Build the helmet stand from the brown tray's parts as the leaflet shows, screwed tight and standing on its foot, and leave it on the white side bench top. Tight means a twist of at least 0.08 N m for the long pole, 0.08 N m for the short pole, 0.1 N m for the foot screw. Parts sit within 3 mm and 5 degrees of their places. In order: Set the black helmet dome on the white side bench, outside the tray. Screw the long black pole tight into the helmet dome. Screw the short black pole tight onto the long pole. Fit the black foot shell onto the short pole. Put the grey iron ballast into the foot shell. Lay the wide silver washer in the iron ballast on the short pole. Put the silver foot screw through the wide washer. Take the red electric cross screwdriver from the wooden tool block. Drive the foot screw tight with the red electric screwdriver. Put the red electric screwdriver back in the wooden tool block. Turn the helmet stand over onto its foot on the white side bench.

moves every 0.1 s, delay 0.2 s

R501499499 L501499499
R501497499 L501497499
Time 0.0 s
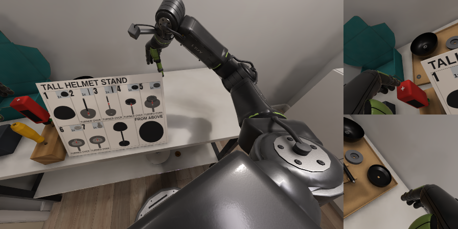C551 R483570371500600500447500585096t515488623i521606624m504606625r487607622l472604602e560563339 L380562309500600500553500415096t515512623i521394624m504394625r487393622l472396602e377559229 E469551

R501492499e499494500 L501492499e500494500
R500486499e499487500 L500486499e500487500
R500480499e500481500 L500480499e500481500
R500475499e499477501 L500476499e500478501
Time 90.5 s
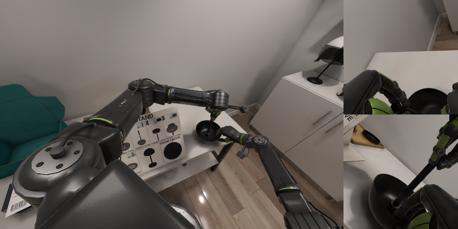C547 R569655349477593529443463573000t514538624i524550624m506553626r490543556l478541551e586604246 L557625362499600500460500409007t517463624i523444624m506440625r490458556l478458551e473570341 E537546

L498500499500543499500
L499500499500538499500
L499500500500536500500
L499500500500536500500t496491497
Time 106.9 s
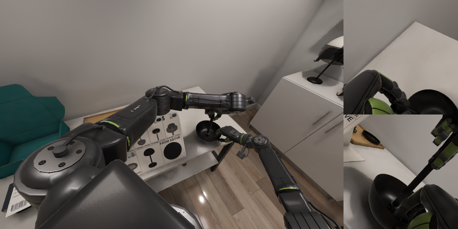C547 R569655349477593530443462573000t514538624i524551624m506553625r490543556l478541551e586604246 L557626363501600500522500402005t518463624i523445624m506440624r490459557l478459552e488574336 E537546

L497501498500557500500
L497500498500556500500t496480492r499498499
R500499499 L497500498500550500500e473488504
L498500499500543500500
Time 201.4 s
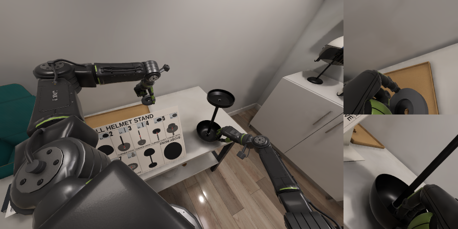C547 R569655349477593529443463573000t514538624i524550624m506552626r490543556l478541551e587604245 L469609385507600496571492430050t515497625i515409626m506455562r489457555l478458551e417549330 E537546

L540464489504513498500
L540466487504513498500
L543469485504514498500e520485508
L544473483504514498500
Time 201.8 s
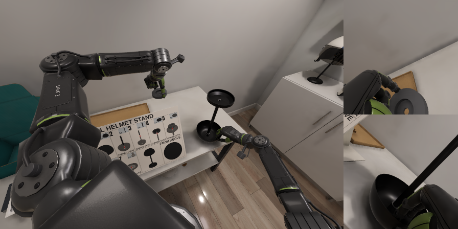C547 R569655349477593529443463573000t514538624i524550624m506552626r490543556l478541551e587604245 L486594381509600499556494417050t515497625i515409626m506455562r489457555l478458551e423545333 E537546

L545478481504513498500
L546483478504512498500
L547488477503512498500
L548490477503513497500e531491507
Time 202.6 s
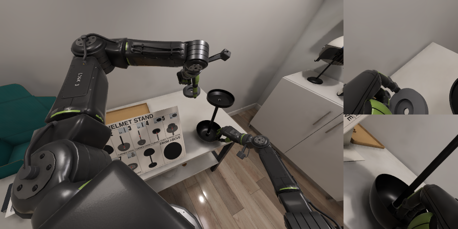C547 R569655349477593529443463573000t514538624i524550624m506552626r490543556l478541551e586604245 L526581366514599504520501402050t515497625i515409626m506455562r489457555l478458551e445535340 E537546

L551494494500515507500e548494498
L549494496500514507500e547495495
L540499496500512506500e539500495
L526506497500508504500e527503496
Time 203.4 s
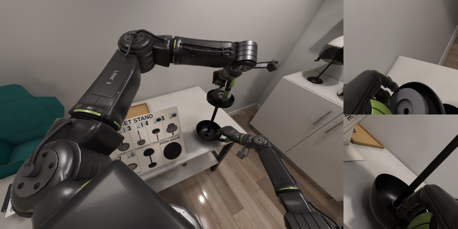C547 R569655349477593529443463573000t514538624i524550624m506552626r490543556l478541551e586604245 L558584362500600500487500401050t515497625i515409626m506455562r489457555l478458551e477533339 E537546

hold
L500497498
hold
hold
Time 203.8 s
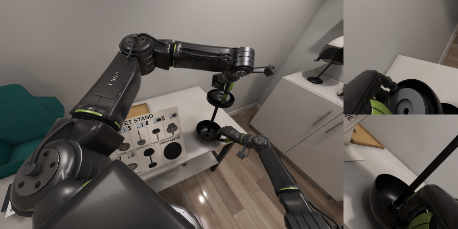C547 R569655349477593529443463573000t514538624i522550624m506552626r490543556l478541551e586604245 L558587362500600500488500401050t515497625i515409626m506455562r489457555l478458551e477535340 E537546

hold
hold
L499498498
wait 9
L500497498500500501500
L500499498
Rt502512496i499493497 L500502498
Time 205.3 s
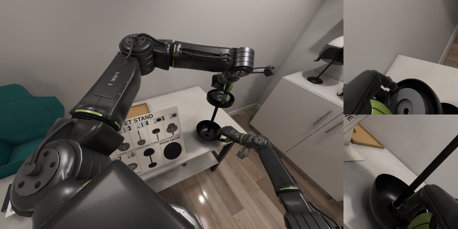C547 R569655349477593529443463573000t514538624i522550624m506552626r490543556l478541551e586604245 L558587362500600500488500401050t515497625i515409626m506455562r489457555l478458551e477535340 E537546

L499503499
L499503499
L499503498
L500503498
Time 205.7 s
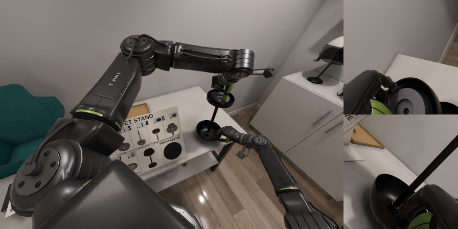C547 R569655349477593529443463573000t514538624i522550624m506552626r490543556l478541551e586604245 L558589362499600500488500401050t515497625i515409626m506455562r489457555l478458551e477535340 E537546

hold
hold
hold
Lt500487500i501513500
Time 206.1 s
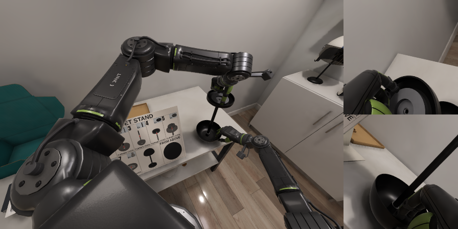C547 R569655349477593529443463573000t514538624i522550624m506552626r490543556l478541551e586604245 L558590362500600500488500401050t515497625i515409626m506455562r489457555l478458551e477536340 E537546

Lt499490500i500509500
Lt499492500i500507500
Lt499495500i500504500
Lt500498500i500502500m500500501r500500501l501501501
Lt500499500i500501500m500500503r500501502l501501502
Lt501500500i500499500m500501504r500501503l501501503
Lt500503500i500497500m500501505r500502504l501501504
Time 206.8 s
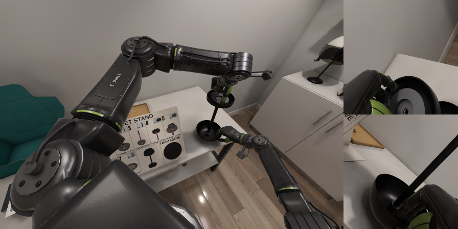C547 R569655349477593529443463573000t514538624i522550624m506552626r490543556l478541551e586604245 L558590362500600500488500401051t515498625i515408626m506455563r489457556l478458551e477536340 E537546

Lm500501505r500501505l501501504
L499497498t500501500i500499500m500500505r500501504l500501504
L499494498t500496500i500504500m500500503
L500491499t500497500
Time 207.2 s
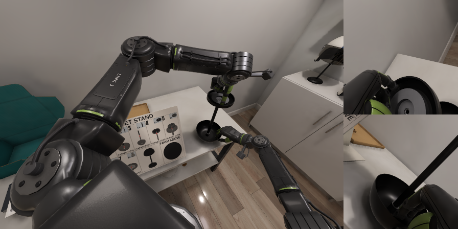C547 R569655349477593529443463573000t514538624i522550624m506552626r490543556l478541551e586604246 L558590363500600500488500401054t515500625i515405626m506456569r490459561l479460555e477536340 E537546

L500487499t500501500i500499500m500500501r500500502
L500482498t500506500i500494500m500500502l500500501
L499478498t500507500i500494500m500500503r500500502
L499476498m500500502l501500501e503487496
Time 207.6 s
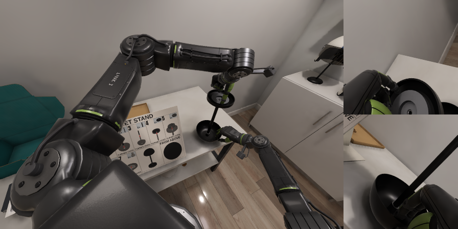C547 R569655349477593529443463573000t514538624i522550624m506552626r490543556l478541551e586604246 L558587362500600500488500401051t515498625i515408626m506456572r490459564l478460558e477535340 E537546

L500476499
L500482499
hold
hold
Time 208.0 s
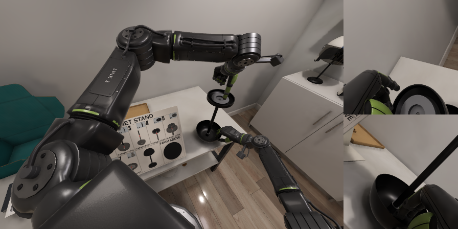C547 R569655349477593529443463573000t514538624i522550624m506552626r490543556l478541551e586604246 L558577362500600500488500401061t515505625i515402626m506456574r490459565l479461559e477530338 E537546

L500499499501500500500
hold
L499498498
hold
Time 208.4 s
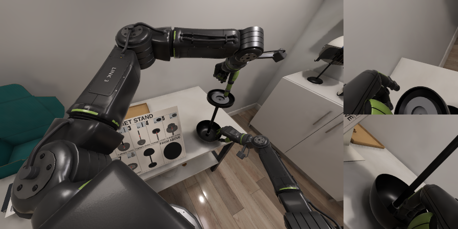C547 R569655349477593529443463573000t514538624i522550624m506552626r490543556l478541551e586604246 L558576363499600500488500401061t515505625i515402626m506456574r490459566l479460559e477529338 E537546

hold
Li500499500
Lt500501499i500498499
Lt500504499i500495499
Lt500506498i500494498
Rt501512496 Lt500506499i500495499
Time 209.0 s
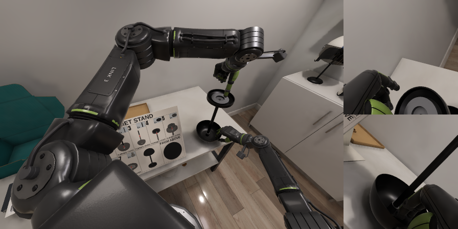C547 R569655349477593529443463573000t514538624i522550624m506552626r490543556l478541551e586604246 L558575362499600501488501401061t515505625i515401626m506456574r490459566l479460559e477529338 E537546

hold
hold
hold
hold
hold
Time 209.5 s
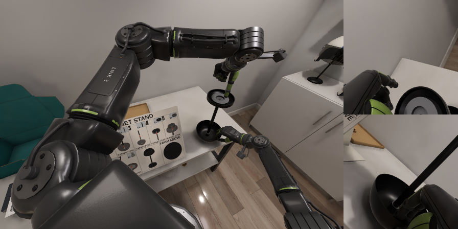C547 R569655349477593529443463573000t514538624i522550624m506552626r490543556l478541551e586604246 L558575362499600501488501401072t515512623i515394624m506456574r490459566l479460559e477529338 E537546

L488502504500495500500t500489502i500516501
L474505509500489500500i500517500
L463508514500485500500t500487500i500514495
L457509516500482500500t500490495i501513482
L454509517500481500500t500491491i501511485e474504504
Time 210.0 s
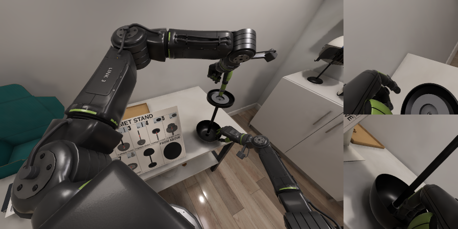C547 R569655349477593529443463573000t514538624i522550624m506552626r490543556l478541551e586604246 L550577365500600501498501400054t515502625i515411624m506456574r490459566l479460559e474530339 E537546

L454510517500481500500t501488483i501509490e474504503
L455511515500481500500t501489486i500503498e476508503
L453513514500480500500t501489491i501505499e474509502
L452514512500481500500t499500500i500503499e474510501
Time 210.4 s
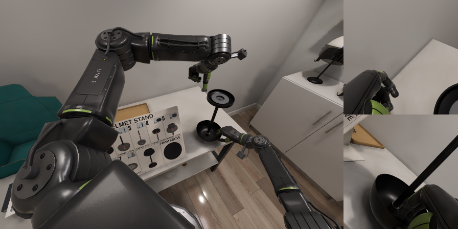C547 R569655349477593529443463573000t513538624i522550624m506552626r490543556l478541551e586604246 L531582373500600501526501403031t516487612i516425608m506456574r490459566l479460559e462532341 E537546

L451516510500481500500t500497499i501507498m500500498r500500498l500500499e472509499
L450518507500481500500t500496499i500501500m501500500r500500501l500500501
L450520505500482500500i500503500m500500499r500501500l500501500
L450522503500483501500i500498501m500500501r500500501l500500501
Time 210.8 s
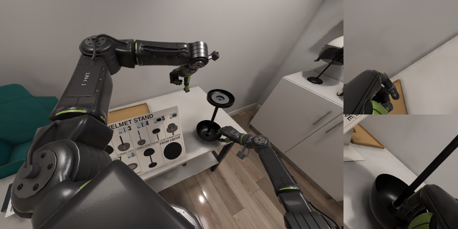C547 R569655349477593529443463573000t513538624i522550624m506552626r490543556l478541551e586604245 L510589379501600501552500415022t516481607i517431606m506456573r490459565l479460559e450536341 E537546

L451522502500483501500
L451523501500482500500
L451523500500483500500
L451523499499483500500e473511490
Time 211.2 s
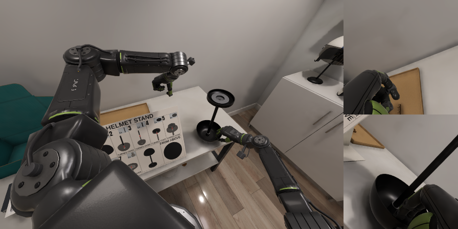C547 R569655349477593529443463573000t513538624i522550624m506552626r490543556l478541551e587604245 L489599381500600501573500431019t516477606i517429607m506456574r490459566l478461560e436542339 E537546

L451523498500482500500e477508490
L452522497500482500500
L452522494500481501500
L454521492500481501500
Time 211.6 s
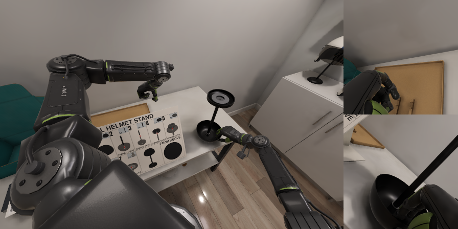C547 R569655349477593529443463573000t513538624i522550624m506552626r490543556l478541551e587604246 L468610381501600500588500452019t516477606i517429607m506456574r490459566l478461560e424547335 E537546

L456521491500481500500
L458520489500481500500
L459519488500480500500
L461518486500480500500
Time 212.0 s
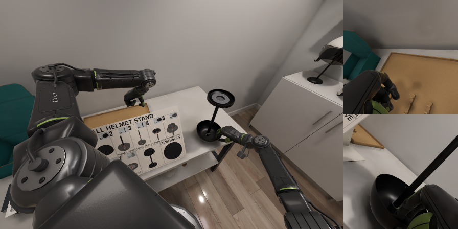C547 R569655349477593529443463573000t513538624i522550624m506552626r490543556l478541551e587604246 L448619378501600500598499479019t516477606i517429607m506456574r490459566l478461560e415551329 E537546

L463517485500481500500
L464516484500481500500
L465516483500481500500
L465516483500481500500
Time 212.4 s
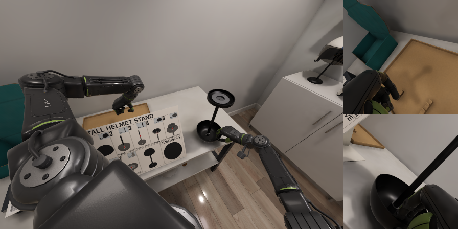C547 R569655349477593529443463573000t513538624i522550624m506552626r490543556l478541551e587604246 L432628372501600500600499508019t516477606i517429607m506456574r490459566l478461560e408554323 E537546

L465516483500481500500
L466516482500481500500
L467515482500481501500
L468514483500481501500
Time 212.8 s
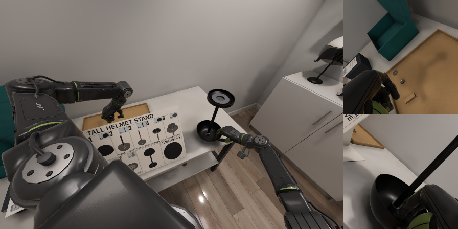C547 R569655349477593529443463573000t513538624i522550624m506552626r490543556l478541551e587604246 L417636366501600501593499536019t516477606i517429607m506456574r490459566l478461560e402555318 E537546

L469514482500481500500
L470513482500481500500
L471512483500481500500
L472511483500481500500
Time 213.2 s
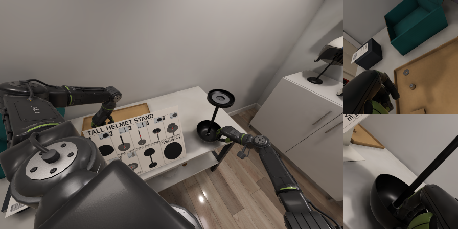C547 R570655349477593529443463573000t513538624i522550624m506552626r490543556l478541551e587604246 L403643359500600501580499560019t516477606i517429607m506456574r490459566l478461560e399555314 E537546

L474511483500481500500
L474511482500481500500
L474510482500481500500
L474509482500481500500
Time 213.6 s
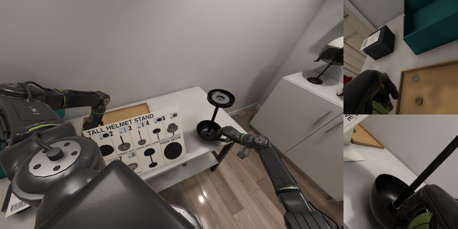C547 R570655349477593529443463573000t513538624i522550624m506552626r490543556l478541551e587604246 L391648352500600500559500580019t516477606i517429607m506456574r490459566l478461560e397555312 E537546

L475509482500481500500
L477510483500481500500
L479510485500481500500
L484509489500481500500
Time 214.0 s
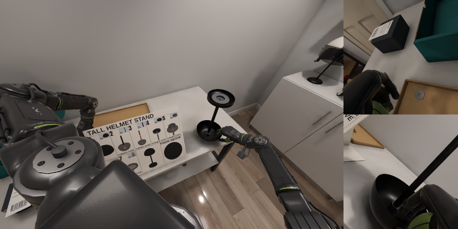C547 R570655349477593529443463573000t513538624i522550624m506552626r490543556l478541551e587604246 L380653345500600500534500594019t516477606i517429607m506456574r490459566l478461560e397555312 E537546

L490508493500481500500
L495507496500482500500
L497506497500485500500
L498503497500491500500
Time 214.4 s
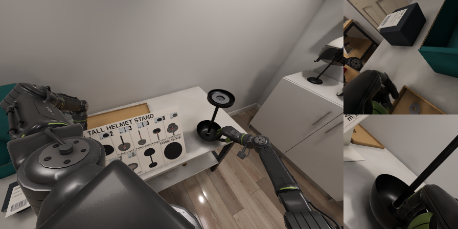C547 R570655349477593529443463573000t513538624i522550624m506552626r490543556l478541551e587604246 L374658341500600500506500600019t516477606i517429607m506456574r490459566l478461560e401558316 E537546

hold
hold
hold
L501498499
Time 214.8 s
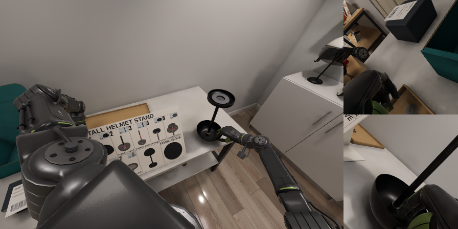C547 R570655349477593529443463573000t513538624i522550624m506552626r490543556l478541551e587604246 L374660340500600500495500600019t516477606i517429607m506456574r490459566l478461560e404562319 E537546

L501499499
L500505498501499500500
L499511496501497500500
L499513496
L499510497500499500500
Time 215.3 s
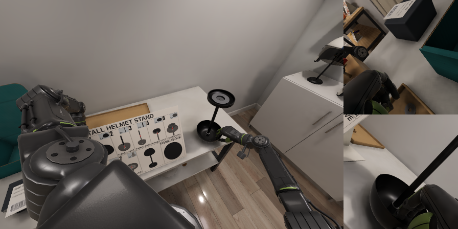C547 R570655349477593529443463573000t513538624i522550624m506552626r490543556l478541551e587604246 L373661340500600501494499600019t516477606i517429607m506456574r490459566l478461560e404562319 E537546

L500507497500499501500e503514501
L501506498
L500505498
L501505498
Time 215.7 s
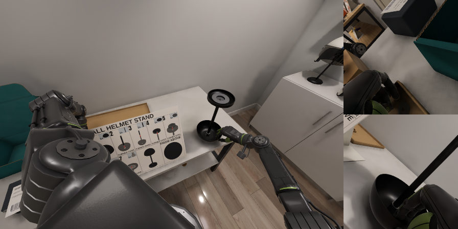C547 R570655349477593529443463573000t513538624i522550624m506552626r490543556l478541551e587604246 L373666340500600500492500600019t516477606i517429607m506456574r490459566l478461560e407568320 E537546

L501503498i499499501
hold
hold
Lt501496500i500504501
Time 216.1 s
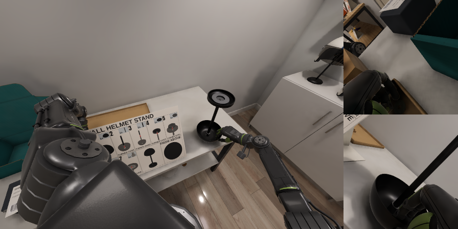C547 R570655349477593529443463573000t513538624i522550624m506552626r490543556l478541551e587604246 L373668340500600500492500600019t516477606i517430607m506456574r490459566l478461560e408571321 E537546

hold
Li500504501
Lt501497501i501504501
Li500504501
Lt500497500i500504500
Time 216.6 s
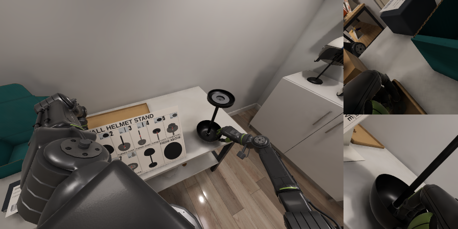C547 R569655349477593529443463573000t513538624i522550624m506552626r490543556l478541551e587604246 L373668340500600500492500600014t517473606i517433607m506456574r490459566l478461560e408571321 E537546

Lt500497500i500505501
Lt500498500i500500501
Lt500499499i500502499m500500499l500500499
Lt501497498i501503498m500500497r500500497l500500497
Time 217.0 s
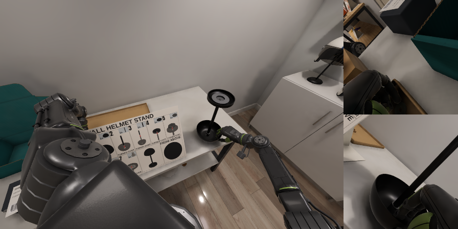C547 R569655349477593529443463573000t513538624i522550624m506552626r490543556l478541551e587604246 L373668340499600500491500600010t517471607i518437608m506456574r490459566l478461560e408571321 E537546

Ll501500497
Li501505499m500500497r500500497
Lt500497499m500500497r500500497l501499498
Rt503511496i499493497m500496498
Lm500500497r500500497l500500498
